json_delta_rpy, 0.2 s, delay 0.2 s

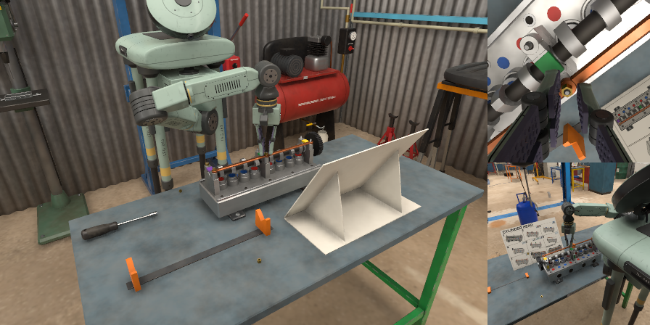R 564 86 186, 0 0 -100, 66 75 0, 15. Base. Camera 1372 -467 652, -77 44 -47, 51 86 -3

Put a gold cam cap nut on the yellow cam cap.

{"arm": {"position": {"x": 23.0, "y": -17.9, "z": 7.6}, "rotation": {"roll": 0.0, "pitch": 0.0, "yaw": 6.3}, "grip": 0.15}}
